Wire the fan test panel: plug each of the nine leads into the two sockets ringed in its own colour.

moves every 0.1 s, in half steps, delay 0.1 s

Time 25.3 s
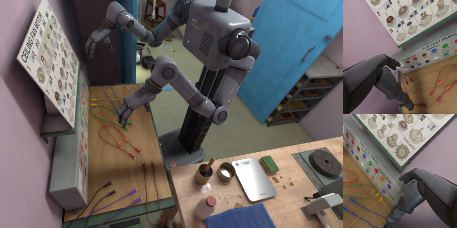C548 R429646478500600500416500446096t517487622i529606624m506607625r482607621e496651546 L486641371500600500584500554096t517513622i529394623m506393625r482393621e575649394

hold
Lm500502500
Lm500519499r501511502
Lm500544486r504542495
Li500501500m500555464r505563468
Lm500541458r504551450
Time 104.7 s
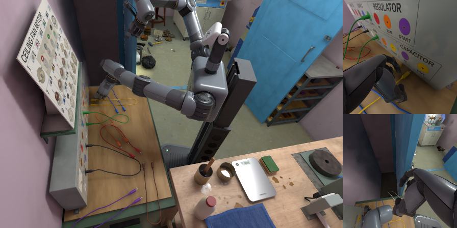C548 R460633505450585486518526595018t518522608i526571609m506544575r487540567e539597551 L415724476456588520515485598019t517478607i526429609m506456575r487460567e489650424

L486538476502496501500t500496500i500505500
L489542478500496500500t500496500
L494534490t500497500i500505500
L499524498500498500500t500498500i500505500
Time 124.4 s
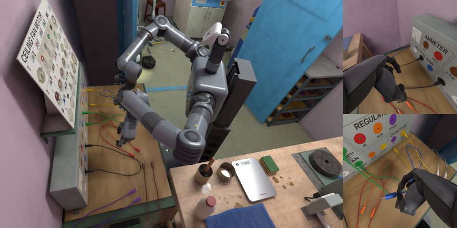C548 R464698431509575434459563566000t517535608i524550609m506545564r486543557e501622525 L467693377453588509477478595018t517478608i526430609m506456575r487460567e534626330

R490488413471540478500
R478494413470542480500
R464500418469542484500
R452504423467542485500
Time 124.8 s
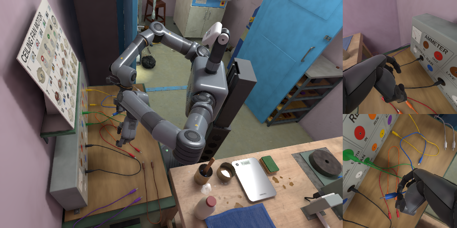C548 R459696412497559419490580559000t517535608i524550609m506545564r486543557e497628514 L467693377453588509477478595018t517478608i526430609m506456575r487460567e534626330

R442508431466542487500
R435510441466542489500
R439508457471538492500
R451504474476530496500
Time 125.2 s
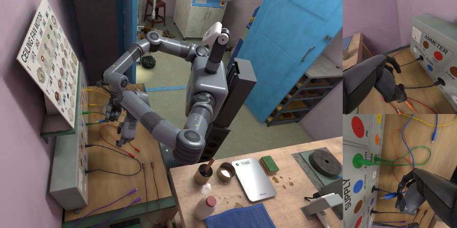C548 R446697398475540412513592538000t517535608i524550609m506545564r486543557e494638506 L466693377453588509477478595018t517478608i526430609m506456575r487460567e534626330

R468500487484518498500
R486500496494508500500
Rt501508497i499492495m500500499
Rt501505498i500495497
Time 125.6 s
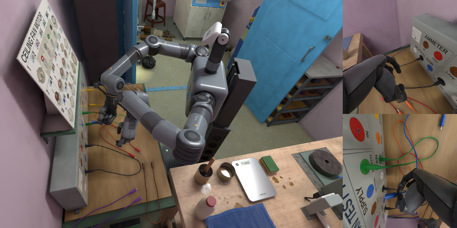C548 R441697396468534412517594530000t517535608i524550609m506545564r486543557e494640505 L466693377453588509477478595018t517478608i526430609m506456575r487460567e534626330

hold
R492506500501502496500
R478516498504506486500
R470516496505510483500
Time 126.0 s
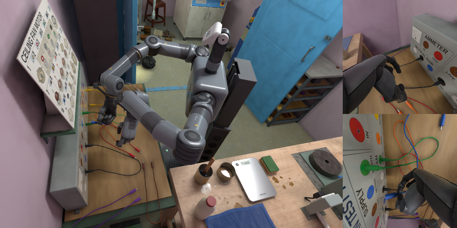C548 R439699396468537413522593531000t517534608i524550609m506545563r486543557e494642503 L467693377453588509477478595018t517478608i526430609m506456575r487460567e534626330

R471508492505510483500
R477502492503506488500
R486500496m500500501
R492498500
